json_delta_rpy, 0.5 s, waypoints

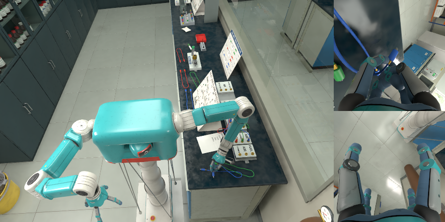R 400 -120 1290, 0 0 -100, 0 100 0, 126, tips 0 -73 123, 72 0 123, 0 72 123, -72 0 123. L 89 434 897, 53 -44 -73, 83 44 33, 0, tips 0 -17 96, 10 0 123, 0 16 69, -6 0 122. Base. Camera 731 227 2226, -67 -5 -74, 3 100 -8

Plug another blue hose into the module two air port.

{"right": {"position": {"x": 0.6, "y": -0.1, "z": 0.5}, "thumb": {"thumb_x": 0.0, "thumb_y": 0.1, "thumb_z": 0.0}}, "left": {"position": {"x": 21.5, "y": 59.5, "z": 10.0}, "rotation": {"roll": -13.5, "pitch": 14.1, "yaw": 35.2}, "thumb": {"thumb_x": 0.0, "thumb_y": -6.5, "thumb_z": -10.9}, "index": {"index_x": -10.8, "index_y": 0.0, "index_z": -6.2}, "middle": {"middle_x": 0.0, "middle_y": 1.1, "middle_z": 9.5}, "ring": {"ring_x": 11.0, "ring_y": 0.0, "ring_z": -6.9}}, "base": {"forward": 0.5, "left": 0.0, "turn_left": 0.0}}
